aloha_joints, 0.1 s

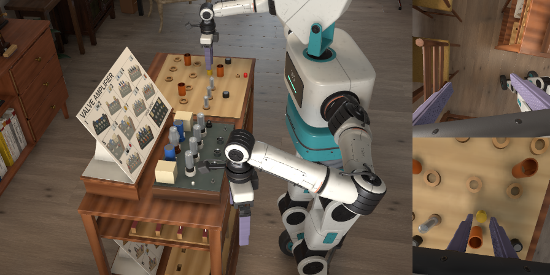R joints 81 92 -89 81 92 -82 6, 346 -628 62, 0 0 -100, -30 -95 0, 38. L joints 120 76 -100 99 -80 108 -156, 400 441 248, 0 0 -100, 0 -100 0, 128. Torso joints 401. Base. Camera 546 1246 1233, -7 -76 -65, -99 12 -4
[2.103, 1.331, -1.747, 1.727, -1.388, 1.887, -2.725, 1.00, 1.408, 1.606, -1.559, 1.413, 1.602, -1.424, 0.110, 0.29, 0.401, 0.000, 0.000, 0.000]

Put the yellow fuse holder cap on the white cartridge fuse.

[2.103, 1.330, -1.747, 1.727, -1.388, 1.887, -2.725, 1.00, 1.398, 1.604, -1.566, 1.413, 1.600, -1.406, 0.113, 0.29, 0.401, 0.000, 0.000, 0.000]
